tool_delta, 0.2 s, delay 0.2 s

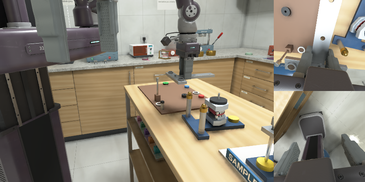R -69 22 256, 0 100 0, -44 0 -90, 94. L 181 174 676, 0 100 1, 15 1 -99, 32. Base. Camera 1187, -1 33 95, 100 3 0

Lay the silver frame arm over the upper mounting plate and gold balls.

R500500500500500500500 L517596499499500504490 B500500500
